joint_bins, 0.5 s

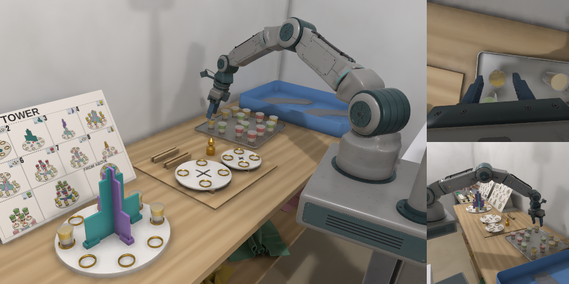R joints 38 66 17 60 -9 44 -34, 697 -330 77, 25 3 -97, 13 -99 1, 54. Torso joints 579. Camera 30 962 630, 41 -81 -43, -88 -47 6

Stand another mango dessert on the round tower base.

126 139 126 126 127 119 128 125 128
